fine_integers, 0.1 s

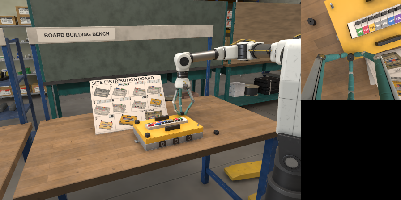R 544 -191 76, 0 0 -100, 98 22 0, 23, tips 0 -19 199, 16 8 199, -14 9 200. Base. Camera -21 723 497, 63 -72 -30, -76 -65 -3
54402,-19137,7617,-19625,-24476,12,2297,0,-1931,19894,1608,811,19941,-1376,881,19964,0,0,0

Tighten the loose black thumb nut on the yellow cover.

54308,-19103,7596,-25280,-18554,-3,482,0,-431,19494,-292,-189,19241,324,-219,19264,1,10,0
